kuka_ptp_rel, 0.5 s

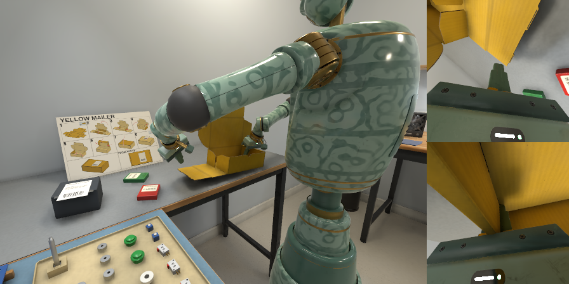R joints 63 33 -100 112 55 -91 133, 419 -115 23, 44 0 -90, 22 97 11, 9. L joints 56 61 -72 92 112 -51 23, 502 272 93, 30 -55 -78, 19 84 -51, 0. Torso joints 417. Base. Camera -108 780 374, 62 -74 -25, -77 -64 -1

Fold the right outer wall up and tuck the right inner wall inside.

R: PTP_REL {A1 -0.01, A2 0.03, A3 -0.01, A4 0.05, A5 -0.03, A6 -0.01, A7 0.03}
R: GRIP(0.3)
L: PTP_REL {A1 -8.91, A2 -6.60, A3 6.32, A4 -18.37, A5 19.25, A6 -4.03, A7 -22.55}
